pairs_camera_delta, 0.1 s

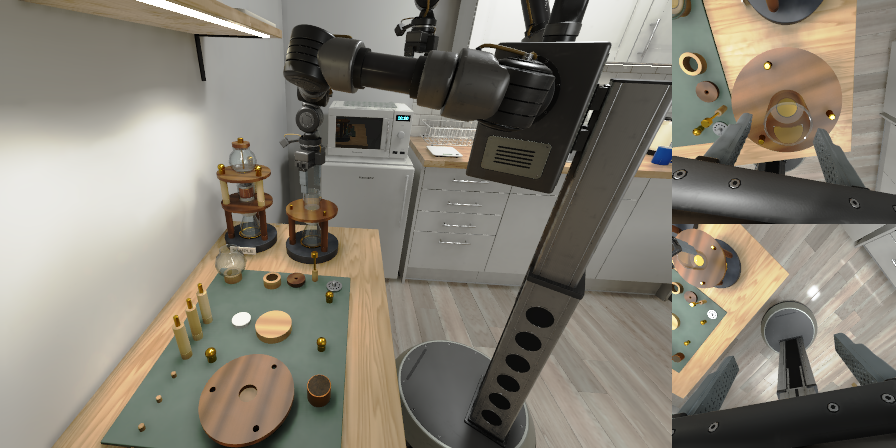R 240 -431 898, -3 88 47, 61 -35 71, 110. L -82 -126 973, -3 88 47, 43 -41 80, 71. Base. Camera 1361, 3 -88 -47

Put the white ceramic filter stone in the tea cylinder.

R: position x=+0 y=+0 z=-1 | L: position x=-23 y=-7 z=-40 rotation rx=+0.0 ry=+1.6 rz=+0.9 grip=-5 | base forward=+0 left=+0 turn_left=+0.0
